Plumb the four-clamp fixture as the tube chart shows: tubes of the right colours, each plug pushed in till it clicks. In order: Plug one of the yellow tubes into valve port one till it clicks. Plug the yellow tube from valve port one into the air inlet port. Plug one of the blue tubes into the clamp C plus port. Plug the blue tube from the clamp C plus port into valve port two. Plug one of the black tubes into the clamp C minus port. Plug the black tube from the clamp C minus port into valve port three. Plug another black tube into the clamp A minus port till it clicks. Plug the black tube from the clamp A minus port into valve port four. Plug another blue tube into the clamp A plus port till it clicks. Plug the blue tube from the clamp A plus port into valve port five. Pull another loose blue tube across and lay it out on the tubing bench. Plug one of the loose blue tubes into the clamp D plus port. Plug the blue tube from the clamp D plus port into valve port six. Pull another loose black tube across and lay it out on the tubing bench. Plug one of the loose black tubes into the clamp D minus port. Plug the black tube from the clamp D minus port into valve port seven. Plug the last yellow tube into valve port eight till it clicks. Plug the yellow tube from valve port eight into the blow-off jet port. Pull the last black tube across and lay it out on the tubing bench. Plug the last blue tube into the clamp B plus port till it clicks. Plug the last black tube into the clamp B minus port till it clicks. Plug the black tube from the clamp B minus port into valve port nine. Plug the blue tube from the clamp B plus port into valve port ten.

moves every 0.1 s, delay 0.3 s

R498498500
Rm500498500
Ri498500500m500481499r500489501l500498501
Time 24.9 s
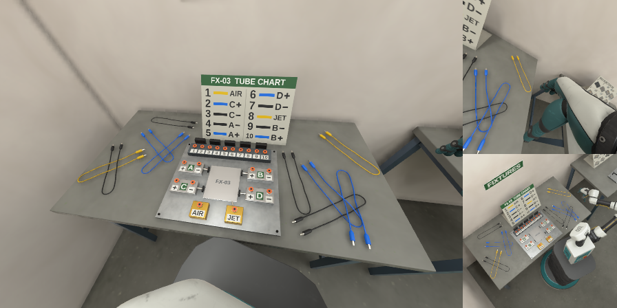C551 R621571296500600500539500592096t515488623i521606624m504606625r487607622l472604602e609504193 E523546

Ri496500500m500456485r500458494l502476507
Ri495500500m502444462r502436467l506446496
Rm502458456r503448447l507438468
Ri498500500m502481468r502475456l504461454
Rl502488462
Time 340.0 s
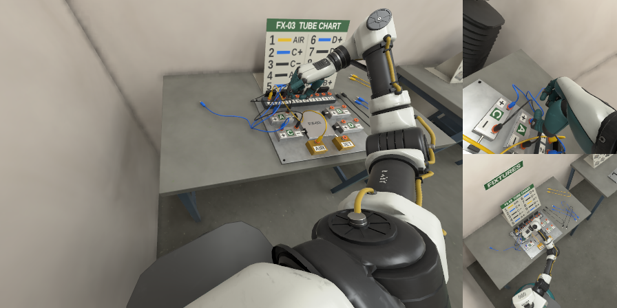C557 R562579364477597500406478474011t518528606i517566608m507544574r490540566l479539560e602563300 E473548

R488497501504497502500
R477498506508495504500
R463498511513492506500
R453498514516490508500
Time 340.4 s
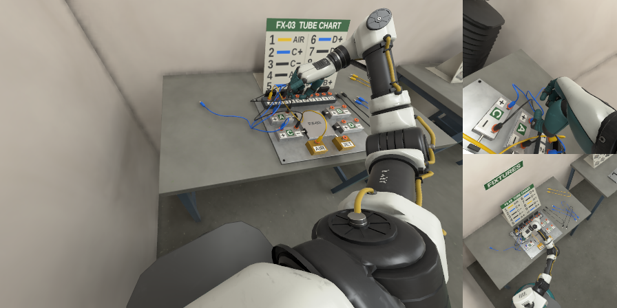C557 R562579364477597500406478474011t518528606i517566608m507544574r490540566l479539560e601563299 E473548

R446497516518490509500
R444498517519491508500
R444498517519492508500
R444498517518493508500
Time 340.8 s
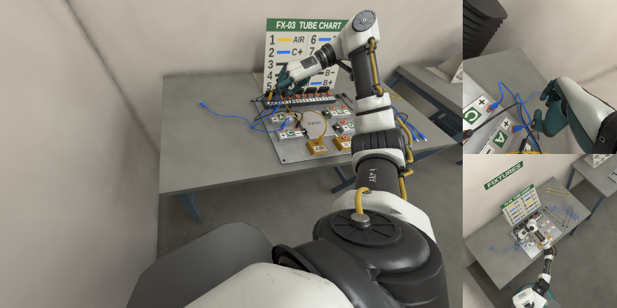C557 R546579370467593515412476459011t518528606i517566608m507544574r490540566l479539560e591571306 E473548

R443498518518494508500
R443498518518496508500
R444499517518497507500
R444503517517498506500
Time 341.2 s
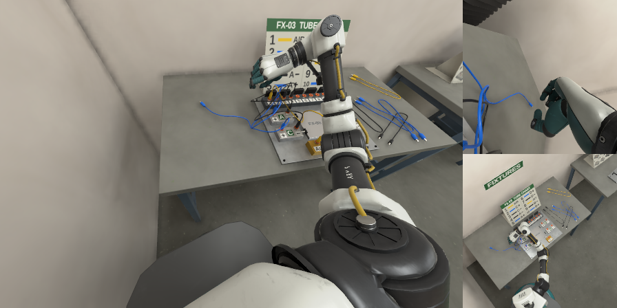C557 R522578379455583533420479444011t518528606i517566608m507544574r490540566l479539560e575580312 E473548

R444509517516499505500
R447518516514500503500
R453530514512501500500
R459539511509501498500
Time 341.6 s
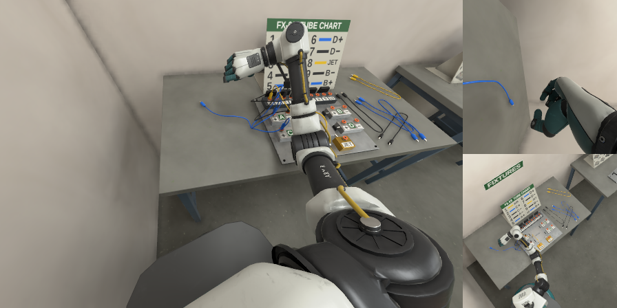C557 R502578386446570548424485436011t518528606i517566608m507544574r490540566l479539560e561585315 E473548

R468542508507502496500
R477540505505502495500
R487533502502502496500
R493524500499502498500
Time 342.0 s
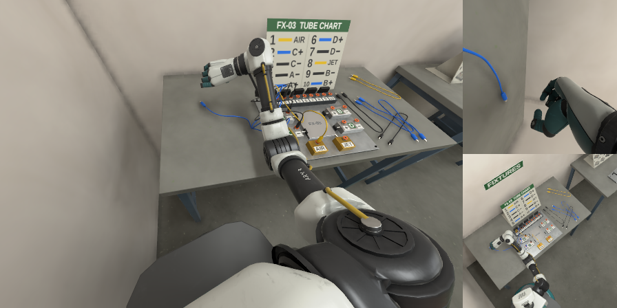C557 R482589393445560558425495435011t518528606i517566608m507544574r490540566l479539560e543592313 E473548

R498514499498502500500
R499506498
R499501498
hold
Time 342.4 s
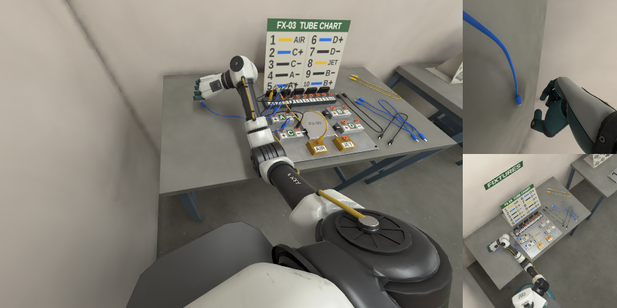C557 R475604395450561562423501437011t518528606i517566608m507544574r490540566l479539560e535596310 E473548

hold
R500498499
hold
hold
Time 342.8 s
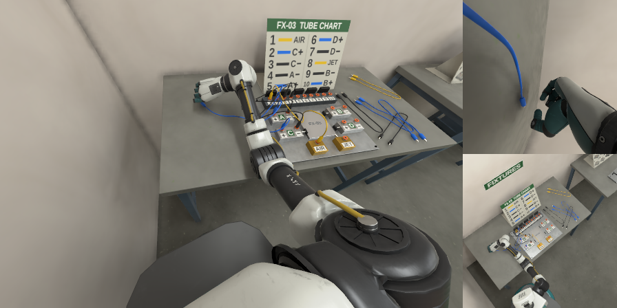C557 R475606395450561562422500437011t518528606i517566608m507544574r490540566l479539560e535597310 E473548

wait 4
R500504498
R499511498500501500500
R499516499
R500515499500501499500
R500513499
R500511498
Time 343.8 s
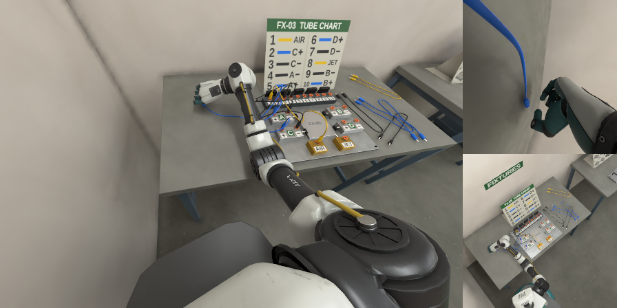C557 R475610395451561562422500438011t518528606i517566608m507544574r490540566l479539560e535598309 E473548

R500508499
R500505499t500505500i501495500
R499503499
R499502498i501495500
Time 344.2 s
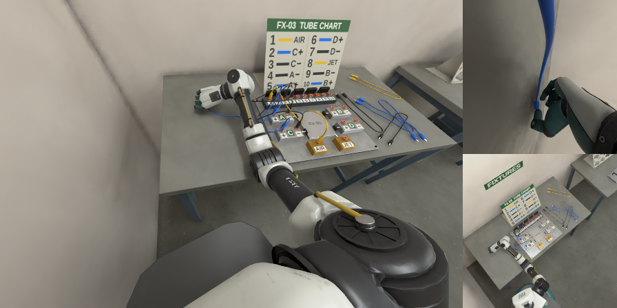C557 R475615395451562562421500438011t518528606i517566608m507544574r490540566l479539560e535599308 E473548

Ri501495500
Rt500501500i500495500
Rt500501500i501495499
R501500499t500498500i500499499
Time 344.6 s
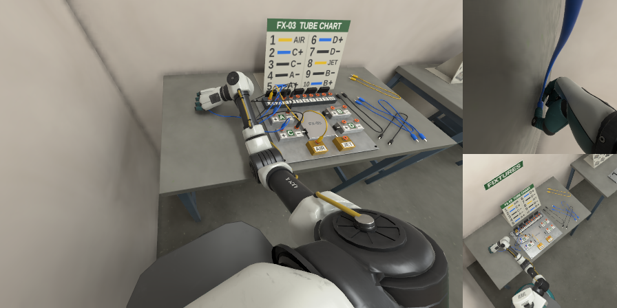C557 R475616395451561562421500438005t518533606i518561608m507544574r490540566l479539560e535600307 E473548

R501497499t501505497i501494496m500500499r500500499l500500498
R501494499t501511494i502489493m500500497r500500497
R500489499t502515492i503487492l501500497
R500485499t501510495i502490495m500500497r500500497
